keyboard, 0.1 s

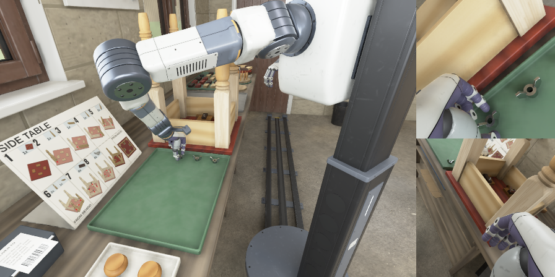R 356 319 1180, 0 99 -14, -93 -5 -37, 60, tips 15 9 124, 21 84 125, 4 85 126, -13 85 122, -28 87 109. L -137 501 792, 0 100 0, -34 0 -94, 17, tips 15 -24 125, 15 -70 126, 6 -43 74, -10 -40 66, -21 -39 59. Base. Camera 1284, -2 47 88, 100 3 0

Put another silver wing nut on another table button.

L> x1
